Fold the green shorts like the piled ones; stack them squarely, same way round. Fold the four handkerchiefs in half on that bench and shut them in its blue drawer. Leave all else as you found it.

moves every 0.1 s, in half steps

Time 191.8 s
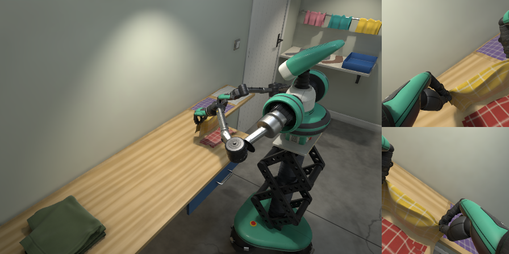C534 R552731650479598506421480558000t516538624i522550626m508550625r488546621l472549610e650710681 L520730611490597520574521436000t512452622i521457623m504445625r487453622l473451610e557699501

R504522496502498506500 L504522496501502504500
R506522495502498506500 L506524495501502504500
R506524495503498503500 L506524495504502504500
R509524495504498504500 L507524493504502504500
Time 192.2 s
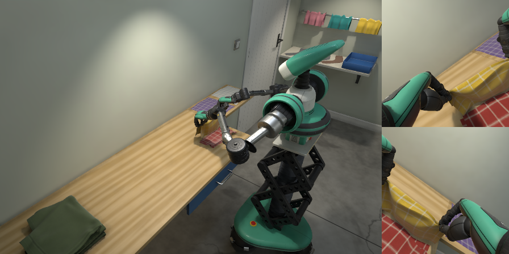C534 R553735649476597507421476556000t516538624i522550626m508550625r488546621l472549610e653713681 L521735610488597522572524435000t512452622i521457623m504445625r487453622l473451610e558699499

R510522494504500504500 L510522494504500504500
R513522491504500507500e514508501 L513520491505500506500
R515520490504500507500e514506501 L515520490505500506500
R516520488504500507500 L515520487505500506500
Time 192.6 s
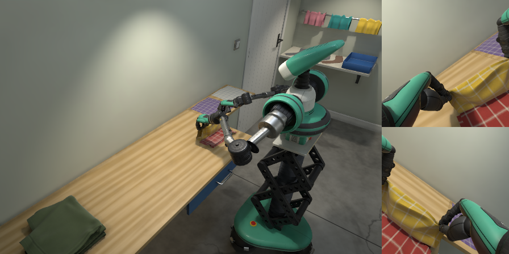C534 R555740648471595510422471555000t516538624i522550626m508550625r488546621l472549610e656715681 L523740608484595525571529436000t512452622i521457623m504445625r487453622l473451610e561698495

R515520487505500506500 L516520488505500506500
R515520487505502506500 L518520487505500506500
R516520488504502507500 L516520488505500506500
R516520488502500506500 L516520488504500504500
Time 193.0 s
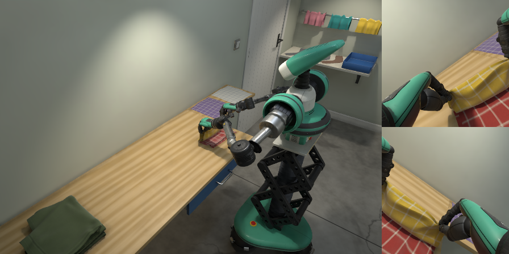C534 R558744645467593513424465555000t516538624i522550626m508550625r488546621l472549610e659717680 L527744606480594529570535437000t512452622i521457623m504445625r487453622l473451610e563696492

R516520488504500504500 L516520488504498504500
R516518488505500506500 L518520487504498504500
R516518488504500507500 L518518487505500506500
R516518488504502507500 L516518488505500506500
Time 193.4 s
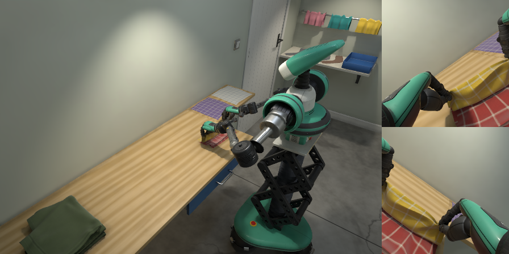C534 R561748643463592516425461553000t516538624i522550626m508550625r488546621l472549610e662720679 L530747604477592531569538439000t512452622i521457623m504445625r487453622l473451610e565695489

R518520487504502504500 L515518487505500506500
R516518485504500504500 L518518487505500503500e503488492
R516518485504500507500 L518518487505500503500
R516518488504500507500e509506498 L516518488505500506500
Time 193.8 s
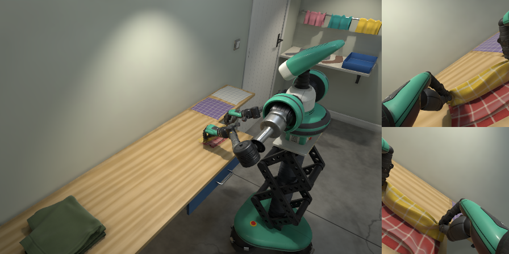C534 R564752640460590518427457553000t516538624i522550626m508550625r488546621l472549610e664723678 L533751601474590535568543440000t512452622i521457623m504445625r487453622l473451610e566693487

R516518488504500504500 L518518487505500506500
R516516488504502504500 L518518487504500504500
R518518487502502506500 L518518487504498504500
R518516487502500506500 L518516487504498504500
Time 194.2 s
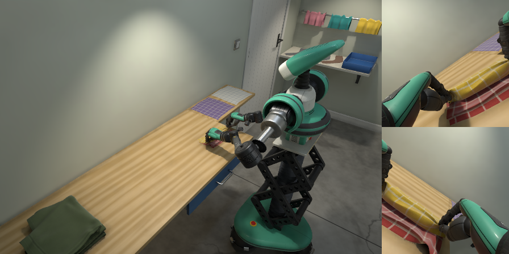C534 R567755638456587521429452552000t516538624i522550626m508550625r488546621l472549610e666724677 L536755599470588538566548442000t512452622i521457623m504445625r487453622l473451610e568694486

R516514488504500504500 L516514488504500504500
R515512490504500504500 L513512488503500503500
R510510491 L510510491501500501500
R507506493501500501500 L506506495501500501500
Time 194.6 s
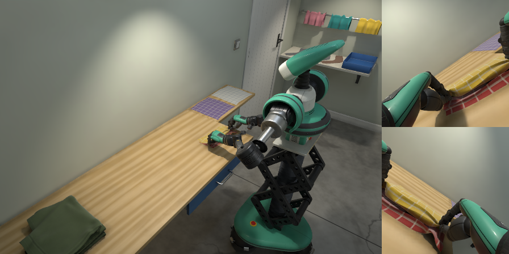C534 R571758636453585523431448551000t516538624i522550626m508551625r488546621l472549610e668726676 L539757596468586540565551444000t512452622i521457623m504445625r487453622l473451610e569694485

L503504497
R501502499
hold
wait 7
R501498501t504534482i497480490m497491495r499503500l500502500 L501498499t507472484i498513493m501510495r500498500l499498500
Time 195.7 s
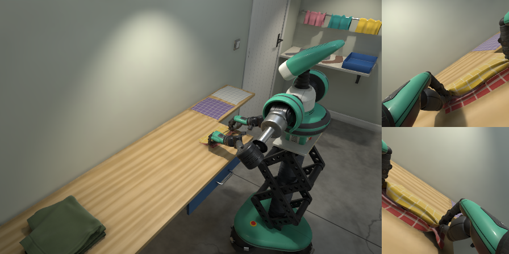C534 R571759635453585523431448551000t516539624i522550626m508551625r488546621l472549610e668726676 L540758596467585540565552444000t512452622i521457623m504445625r487453622l473451610e569694485

R503498500499500499500t502516493i498496497m497501498r499511501l499508501 L501496499t505492495i500498500m500500498r499489501l498492501
R503496500t500493499i499513500m497514500r499520501l499518500 L503496500499500499500t503516502i501481503m500489500r500484501l499481500
R501496499499500499500t500485501i500518500m498516501l500517500 L503496500t503525503i502476502m500486500r500483500l500480500
R501496499497500497500t500481501i500519499m498517501r501509499 L503496497499500499500t505528503i501481502m501487500r501490499l501489499
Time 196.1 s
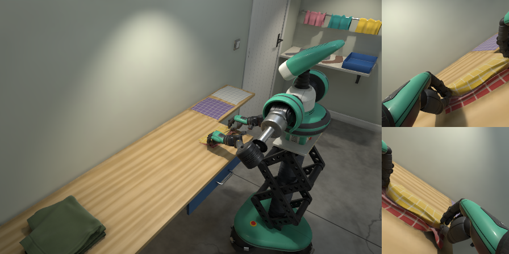C534 R572758635454586522431449551012t515534623i521560625m505562625r487564622l471565610e668726676 L540758596468586540565551444009t514463623i522442625m504435625r487438622l471434610e569693485

R501496499t500488501i500511499m499509500r501507499l501508499 L503496497499500499500t502514501i499488500m500494500r500491499l501493499
R503496500499500499500t500496500i500503500m500503500 L501496499497500497500t500504500m500499500
R503498500500500497500 L501496499t499499500
R503496500499500496500t500501500r500501500 L501496499499500499500
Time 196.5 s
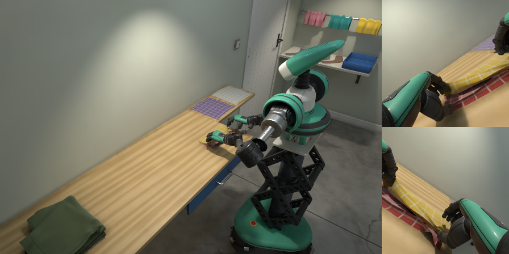C534 R572758635455587522430451552032t515523624i521571625m504570625r488571621l472572609e668726676 L541757595469587539566549443032t515477624i521431625m504430625r487430621l472427609e568691485

R503496497 L503498497499500499500
L501498499
R501500499
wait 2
L501500499499500499500
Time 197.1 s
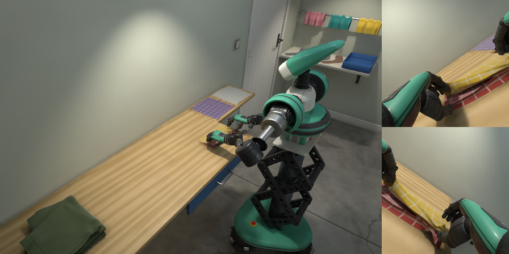C534 R573757635456587521429452552031t515524624i521570625m504570625r488571621l472572609e668726676 L541757595470587538566548443031t515477624i521431625m504430625r487429621l472427609e568690485

L501500499496500496500
L503500497495500494500
L504500496493502493500
L506500495492502491500
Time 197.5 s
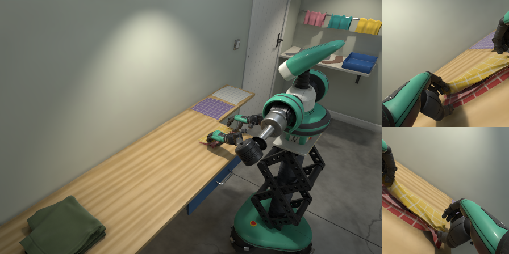C534 R573757635456587521429452552031t515524624i521570625m504570625r488571621l472572609e668726676 L542757595472589536568545441031t515477624i521431625m504430625r487429621l472427609e567688485

L506500495491500490500
L505500493488500489500
L506500492488502489500
L507500493489502488500
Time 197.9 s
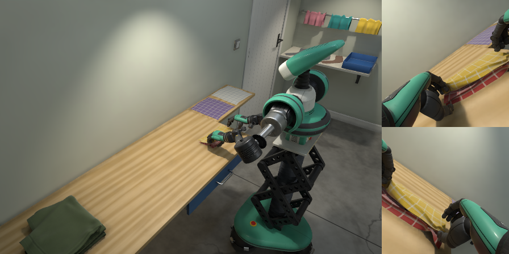C534 R573757635456587521429452552031t515524624i521570625m504570625r488571621l472572609e668726676 L543757593480594529570534437031t515477624i521430625m504430625r487429621l472427609e566685485

L507500493491500490500
L506500495491500490500
L504500496492500491500
L503500497493502493500
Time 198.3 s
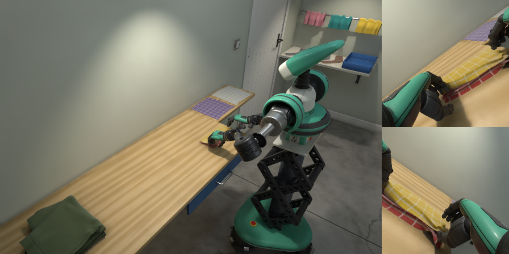C534 R573757635456587521429452552031t515524624i521570625m504570625r488571621l472572609e668726676 L545758591488597523572524435031t515477624i521430625m504430625r487429621l472427609e565683486

L502500496
L500500497499500499500
hold
hold
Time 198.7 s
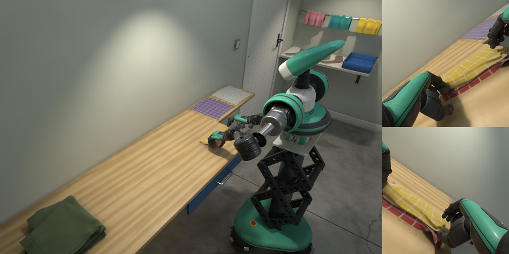C534 R573757635456587521429452552031t515524624i521570625m504570625r488571621l472572609e668726676 L545758591490597521572522434031t515477624i521430625m504430625r487429621l472427609e565683486

hold
Li501508501m500488501r501486501l503497501
hold
Li500508500m500488500r500487500l502496501
Li499508499m500492499r500494499l500495500
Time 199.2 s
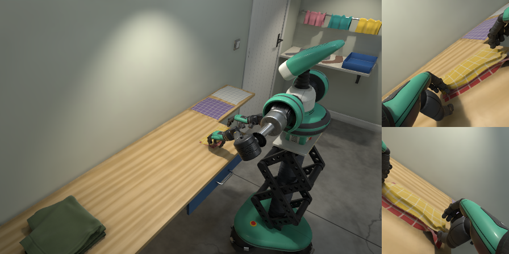C534 R573757635456587521429452552031t515524624i521570625m504570625r488571621l472572609e668726676 L545758591490597521572522434034t515477624i522438626m504418626r488416622l475423610e565683486

Li499508499l499494500
Ll499494500
Ll499495500
Ll499495499
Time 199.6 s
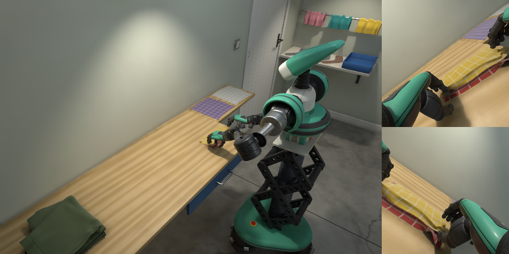C534 R573757635456587521429452552031t515524624i521570625m504570625r488571621l472572609e668726676 L545758591490597521572522435032t515477624i521446625m504413625r488413621l474416610e565683486

Ll499495499
hold
hold
R507496496497500497500 L499490501497500497500
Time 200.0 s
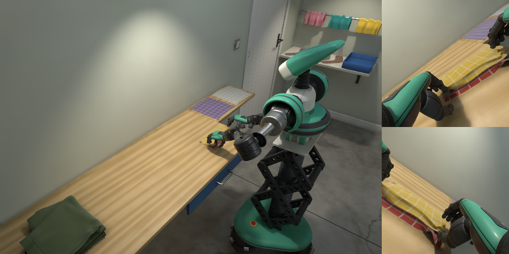C534 R573757635456587521429452552031t515524624i521570625m504570625r488571621l472572609e668726676 L545758591490597521572521434032t515477624i521446625m504413625r488413621l472411609e565683486

R513492491493500493500 L497480500493500495500
R518486490491500487500e497492505 L493468501491500492500
R517480493490500485500e494490508 L490462504488500489500
R505468503487500482500 L485458510491500490500
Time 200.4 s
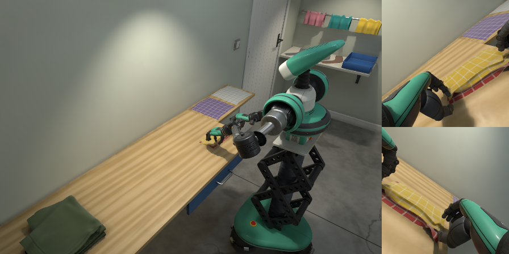C534 R576754633464592515425462555031t515524624i521570625m504570625r488571621l472572609e668725677 L544751591496599514573512433032t515477624i521446625m504413625r488413621l472411609e564680486

R493462514487498479500 L481460517493500493500
R480452523487498479500 L473462524495500494500
R474452531487498479500 L467466529495498494500
R469452535487498482500 L466468530496498496500
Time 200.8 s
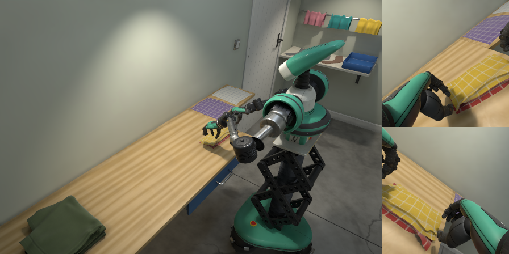C534 R573745637478597505420479557031t515524624i521570625m504570625r488571621l472572609e664721679 L538744596501599510574506433032t515477624i521446625m504413625r488413621l472411609e563688488

R468456536488498484500e474470515 L465470530496498495500
R468462536490498485500 L467470529496498496500
R469466538492498488500 L468470531497498497500
R468470539494498490500 L468472531497498497500
